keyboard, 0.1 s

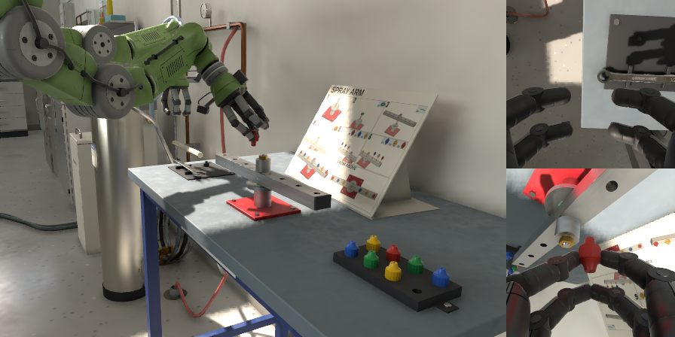R 14 152 1014, 62 76 -19, 28 1 96, 15, tips 18 -15 145, 18 15 145, -18 5 141, -18 -4 141. L -245 171 1426, 0 100 -1, 50 -1 -87, 35, tips 19 25 130, 18 -25 131, -18 -25 130, -18 25 130. Base. Camera 328, 0 23 97, 100 -1 0

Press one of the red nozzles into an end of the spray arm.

R> a14 f5 w23 x14 L> x1
